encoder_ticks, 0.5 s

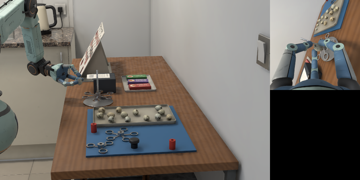R joints -45 61 94 -71 94 -16, 439 144 113, 42 -90 -12, -2 13 -99, 22, tips 0 -16 145, 19 9 146, -18 8 146. Torso joints 290. Base. Camera -391 -1524 637, 54 79 -30, 82 -57 -1
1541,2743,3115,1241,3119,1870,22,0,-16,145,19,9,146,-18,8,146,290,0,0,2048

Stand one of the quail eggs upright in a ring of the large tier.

1563,2793,3100,1154,3114,1837,7,0,-16,145,14,8,145,-12,7,145,291,0,0,2048
